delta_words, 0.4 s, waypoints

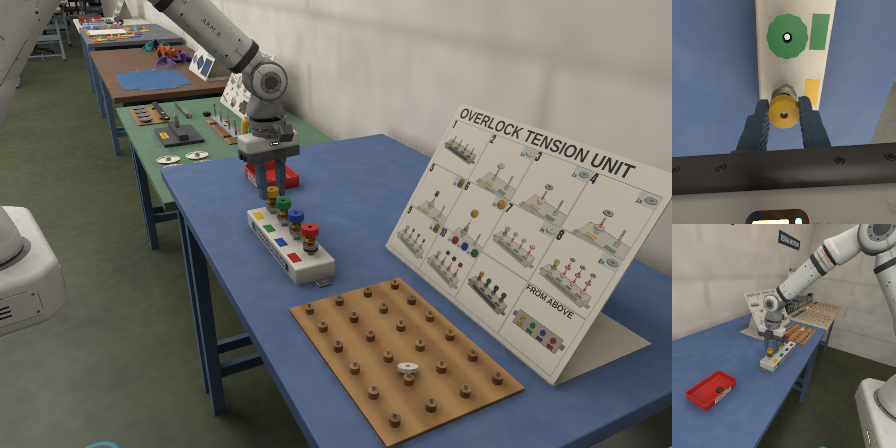R -133 414 996, 0 100 1, -83 0 -55, 27. Camera 497, 0 44 90, 100 1 0

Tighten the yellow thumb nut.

R near 1 tipnear 1 cw 49 tipleft 1 close 11
